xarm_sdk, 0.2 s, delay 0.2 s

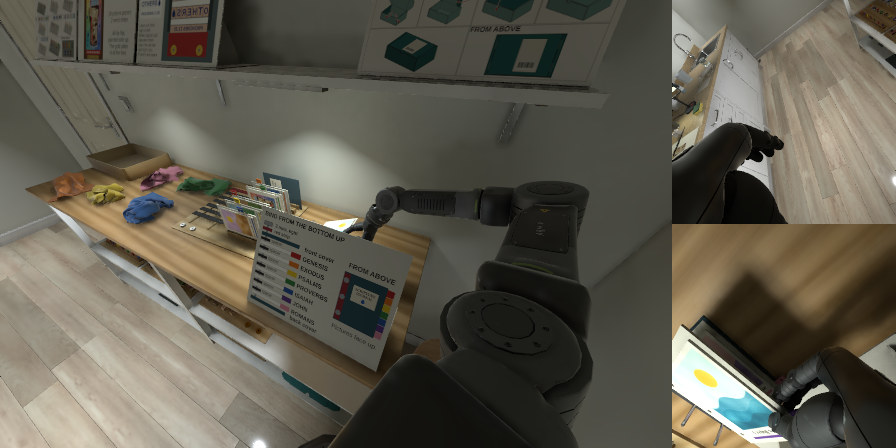R 441 -457 118, 78 47 -41, -39 -14 -91, 0, tips 16 39 124, 24 55 126, 7 55 125, -10 43 56, -22 42 51. L 277 380 343, 0 0 -100, -87 -50 0, 96, tips 15 12 123, 21 -106 124, 4 -106 125, -13 -107 122, -28 -104 102. Base. Head -43 39. Camera 53 -59 619, 57 -53 -62, -68 -73 0
right.set_servo_cartesian([440.9, -456.6, 117.5, -114.3, 4.0, -61.0])
right.set_gripper_position(1)
right.move_thumb(15.9, 39.5, 124.3)
right.move_index(23.8, 54.7, 126.1)
right.move_middle(6.8, 54.6, 125.1)
right.move_ring(-10.4, 42.8, 56.1)
right.move_little(-22.1, 42.1, 50.8)
left.set_servo_cartesian([276.6, 380.2, 343.3, -179.9, 0.0, -59.9])
left.set_gripper_position(850)
left.move_thumb(15.1, 12.0, 123.1)
left.move_index(21.1, -105.7, 124.2)
left.move_middle(4.0, -106.2, 125.3)
left.move_ring(-12.5, -106.9, 121.5)
left.move_little(-28.1, -104.4, 102.2)
base.move(0.0, 0.0, 0.0)
head.move(-43.2, 38.5)

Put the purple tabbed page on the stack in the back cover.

right.set_servo_cartesian([462.3, -449.6, 108.4, -104.0, 0.5, -62.3])
right.set_gripper_position(0)
right.move_thumb(18.4, 59.6, 116.3)
right.move_index(21.1, 43.0, 121.6)
right.move_middle(5.5, 46.9, 120.5)
right.move_ring(-10.6, 43.1, 56.0)
right.move_little(-21.4, 41.3, 51.5)
left.set_servo_cartesian([276.5, 380.2, 343.3, -179.9, 0.0, -59.9])
base.move(0.1, 0.0, 0.0)
head.move(-43.0, 38.5)
